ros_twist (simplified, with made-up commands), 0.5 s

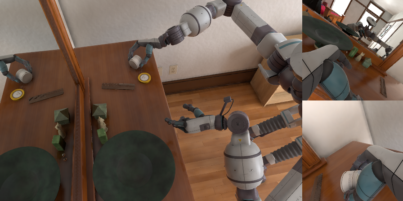R 809 -440 38, 61 52 -59, 65 -76 0, 54, tips 21 19 153, 30 93 154, 6 93 154. L 688 -26 110, 45 -79 -42, -87 -50 0, 59, tips 21 -4 153, 21 -112 155, 9 -54 92. Camera 900 469 983, -11 -55 -83, -98 19 0

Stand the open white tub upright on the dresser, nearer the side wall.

right_twist: {linear: {x: 0.006, y: 0.000, z: 0.042}, angular: {x: -0.23, y: 0.18, z: 0.05}}
right_gripper: {position: 0.039}
right_thumb: {thumb_x: 0.000, thumb_y: 0.000, thumb_z: 0.000}
right_index: {index_x: 0.000, index_y: 0.000, index_z: 0.000}
right_middle: {middle_x: 0.000, middle_y: 0.000, middle_z: 0.000}
left_twist: {linear: {x: 0.000, y: 0.000, z: 0.000}, angular: {x: 0.00, y: 0.00, z: 0.00}}
left_gripper: {position: 0.059}
left_thumb: {thumb_x: 0.000, thumb_y: 0.000, thumb_z: 0.000}
left_index: {index_x: 0.000, index_y: 0.000, index_z: 0.000}
left_middle: {middle_x: 0.000, middle_y: 0.000, middle_z: 0.000}
